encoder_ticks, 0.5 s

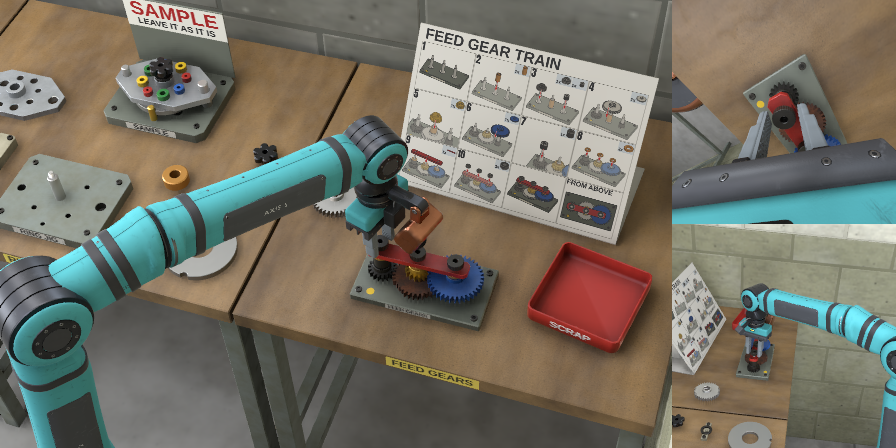R joints 35 1 99 0 80 72, 558 -344 100, 0 0 -100, 96 -29 0, 35. Camera -524 -809 1565, 57 29 -77, 36 -93 -8
2444,2057,3173,2052,2960,2870,35

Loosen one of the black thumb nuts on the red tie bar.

2443,2057,3173,2049,2958,3678,35
